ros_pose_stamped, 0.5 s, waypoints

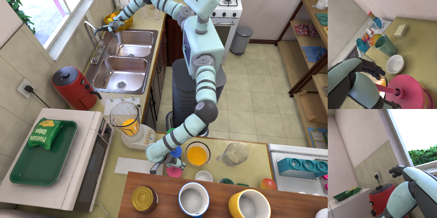R 585 -261 1274, 0 98 -19, 94 7 35, 81, tips 13 -31 89, 18 110 90, 3 110 91. L 246 641 1094, 1 -1 -100, 97 -25 1, 60, tips 13 -3 105, 20 -75 105, 5 -76 106. Base. Camera 289 850 2026, -3 -52 -85, -99 13 -5
right_pose: {position: {x: 0.5848, y: -0.2606, z: 1.2738}, orientation: {x: -0.439, y: -0.635, z: -0.522, w: 0.362}}
right_gripper: {position: 0.0806}
right_thumb: {thumb_x: 0.0127, thumb_y: -0.0311, thumb_z: 0.0892}
right_index: {index_x: 0.0182, index_y: 0.1100, index_z: 0.0896}
right_middle: {middle_x: 0.0033, middle_y: 0.1103, middle_z: 0.0908}
left_pose: {position: {x: 0.2463, y: 0.6415, z: 1.0941}, orientation: {x: 0.790, y: 0.613, z: 0.001, w: 0.008}}
left_gripper: {position: 0.0604}
left_thumb: {thumb_x: 0.0126, thumb_y: -0.0025, thumb_z: 0.1045}
left_index: {index_x: 0.0197, index_y: -0.0753, index_z: 0.1055}
left_middle: {middle_x: 0.0051, middle_y: -0.0757, middle_z: 0.1056}
base: {forward: 0.0000, left: 0.0000, turn_left: 0.000}

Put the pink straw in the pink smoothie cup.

right_pose: {position: {x: 0.5850, y: -0.2607, z: 1.2737}, orientation: {x: -0.439, y: -0.635, z: -0.522, w: 0.362}}
right_thumb: {thumb_x: 0.0127, thumb_y: -0.0305, thumb_z: 0.0892}
right_index: {index_x: 0.0183, index_y: 0.1100, index_z: 0.0896}
right_middle: {middle_x: 0.0032, middle_y: 0.1110, middle_z: 0.0914}
left_pose: {position: {x: 0.2454, y: 0.6416, z: 1.1711}, orientation: {x: 0.789, y: 0.614, z: 0.001, w: 0.008}}
left_gripper: {position: 0.0608}
left_thumb: {thumb_x: 0.0127, thumb_y: -0.0019, thumb_z: 0.1042}
left_index: {index_x: 0.0196, index_y: -0.0755, index_z: 0.1055}
left_middle: {middle_x: 0.0051, middle_y: -0.0760, middle_z: 0.1056}
